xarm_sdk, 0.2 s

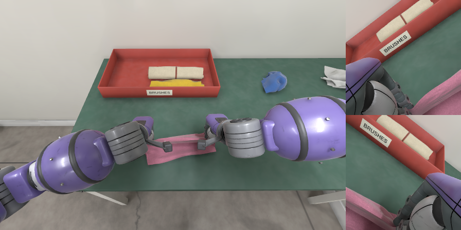R 388 -125 77, 0 0 -100, 100 3 0, 0, tips 14 44 124, 22 50 125, 6 53 126, -13 47 122. L 380 81 76, 0 0 -100, -100 -3 0, 0, tips 14 -40 124, 22 -49 125, 5 -51 124, -13 -47 122. Base. Head 0 54. Camera 141 0 549, 59 0 -81, 0 -100 0
right.set_servo_cartesian([388.0, -125.3, 77.5, -179.7, -0.2, 91.9])
right.set_gripper_position(0)
right.move_thumb(13.5, 44.3, 123.7)
right.move_index(21.7, 50.1, 125.2)
right.move_middle(5.9, 52.9, 126.2)
right.move_ring(-12.7, 46.9, 121.8)
left.set_servo_cartesian([380.0, 80.9, 75.7, 179.9, -0.1, -88.0])
left.set_gripper_position(0)
left.move_thumb(14.0, -39.6, 124.2)
left.move_index(21.7, -49.4, 125.4)
left.move_middle(5.0, -51.0, 124.4)
left.move_ring(-12.6, -46.9, 122.0)
base.move(0.0, 0.0, 0.0)
head.move(0.0, 54.1)

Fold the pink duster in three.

right.set_servo_cartesian([372.1, -124.5, 81.5, -180.2, 0.3, 91.9])
right.move_thumb(20.6, 81.0, 102.1)
right.move_index(19.0, 29.5, 114.0)
right.move_middle(5.2, 39.5, 119.4)
right.move_ring(-12.7, 47.6, 121.8)
left.set_servo_cartesian([365.0, 80.9, 81.7, 179.9, 0.0, -88.1])
left.move_thumb(20.7, -77.3, 103.0)
left.move_index(17.9, -26.7, 113.7)
left.move_middle(5.0, -41.3, 119.1)
left.move_ring(-12.6, -46.8, 122.0)
base.move(0.1, 0.0, 0.0)
head.move(-0.1, 54.1)
